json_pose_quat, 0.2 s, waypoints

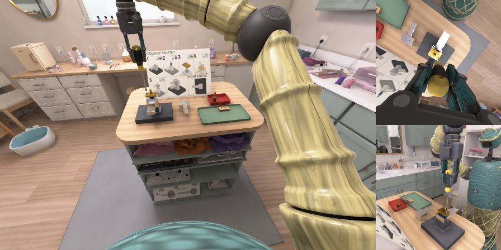R 768 157 313, 0 0 -100, -35 94 0, 31. Base. Camera 132 -34 462, 76 -2 -65, -4 -100 -2
{"arm": {"position": [0.768, 0.157, 0.313], "rotation": [0.000, 0.180, -0.984, -0.002], "gripper": 0.031}, "base": [0.000, 0.000, 0.000]}

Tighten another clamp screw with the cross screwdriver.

{"arm": {"position": [0.768, 0.158, 0.305], "gripper": 0.021}}
